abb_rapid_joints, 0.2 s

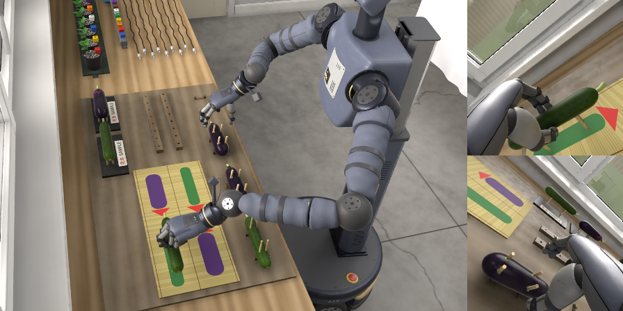R joints 35 38 -59 128 14 -86 59, 462 -100 862, 11 2 -99, 98 15 11, 80, tips 15 -1 124, 24 94 125, 7 94 125, -10 40 66, -21 39 59. L joints 49 64 -65 90 29 -36 60, 642 405 855, 30 0 -95, -94 -14 -30, 28, tips 16 -23 124, 24 -66 126, 7 -66 125, -10 -43 56, -22 -42 51. Torso joints 679. Base. Camera 653 1295 2042, -13 -71 -69, -99 12 6
T_ROB_R: MoveAbsJ [35.4,38.0,-58.8,128.3,14.2,-85.7,59.1], vmax, fine, tool0;
T_ROB_R: g_MoveTo 79.9;
T_ROB_R: Set_thumb [15.1,-0.7,124.3];
T_ROB_R: Set_index [24.3,94.0,125.4];
T_ROB_R: Set_middle [6.8,94.5,125.4];
T_ROB_R: Set_ring [-9.8,40.3,66.1];
T_ROB_R: Set_little [-21.3,39.4,59.2];
T_ROB_L: MoveAbsJ [49.1,63.5,-64.7,90.0,28.5,-36.0,60.1], vmax, fine, tool0;
T_ROB_L: g_MoveTo 28.0;
T_ROB_L: Set_thumb [16.0,-23.4,124.2];
T_ROB_L: Set_index [24.1,-66.3,125.7];
T_ROB_L: Set_middle [6.9,-66.4,125.2];
T_ROB_L: Set_ring [-10.0,-43.1,56.1];
T_ROB_L: Set_little [-21.9,-41.8,50.8];
Set_torso [678.7];
Set_base [0.0,0.0,0.0];

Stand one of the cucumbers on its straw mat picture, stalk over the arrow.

T_ROB_R: g_MoveTo 79.7;
T_ROB_R: Set_thumb [15.1,-0.6,124.3];
T_ROB_R: Set_index [24.3,94.2,125.4];
T_ROB_R: Set_middle [6.7,94.6,125.4];
T_ROB_R: Set_ring [-9.9,40.4,66.3];
T_ROB_R: Set_little [-20.8,39.6,59.4];
T_ROB_L: MoveAbsJ [48.6,63.0,-64.6,89.3,27.7,-35.5,60.3], vmax, fine, tool0;
T_ROB_L: g_MoveTo 12.7;
T_ROB_L: Set_thumb [16.2,-41.4,120.2];
T_ROB_L: Set_index [22.7,-56.8,123.2];
T_ROB_L: Set_middle [6.4,-58.4,122.2];
T_ROB_L: Set_ring [-10.1,-43.4,56.0];
T_ROB_L: Set_little [-21.2,-41.0,51.5];
